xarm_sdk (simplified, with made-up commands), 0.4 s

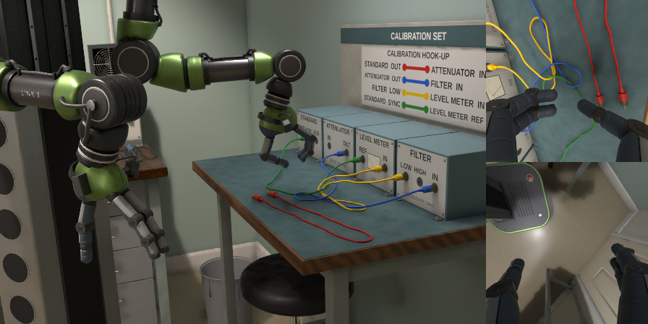R 216 -232 928, 22 -2 -97, 97 -9 23, 126, tips 0 -75 146, 12 74 147, -12 74 147. L 329 337 929, 29 19 -94, -82 -45 -34, 26, tips 0 23 130, 12 -21 131, -12 -21 131. Base. Camera 707 -903 1257, -37 90 -24, 93 37 -5
right.set_servo_cartesian([215.8, -232.2, 927.5, 167.0, -0.1, 84.9])
right.set_gripper_position(850)
right.move_thumb(0.0, -74.9, 145.6)
right.move_index(11.5, 73.7, 146.7)
right.move_middle(-11.5, 73.7, 146.7)
left.set_servo_cartesian([328.6, 337.3, 929.0, -159.9, 1.7, -60.6])
left.set_gripper_position(178)
left.move_thumb(0.0, 22.5, 129.8)
left.move_index(11.5, -21.0, 130.7)
left.move_middle(-11.5, -21.0, 130.7)
base.move(0.0, 0.0, 0.0)

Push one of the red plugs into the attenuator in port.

right.set_servo_cartesian([215.9, -232.2, 927.5, 166.9, -0.1, 84.9])
right.move_index(11.5, 73.6, 146.7)
right.move_middle(-11.5, 73.6, 146.8)
left.set_servo_cartesian([292.1, 338.5, 903.4, -165.8, 0.7, -43.5])
left.set_gripper_position(180)
left.move_thumb(0.0, 22.7, 129.9)
left.move_index(11.5, -20.5, 130.9)
left.move_middle(-11.5, -20.2, 130.6)
base.move(0.1, 0.0, 0.0)
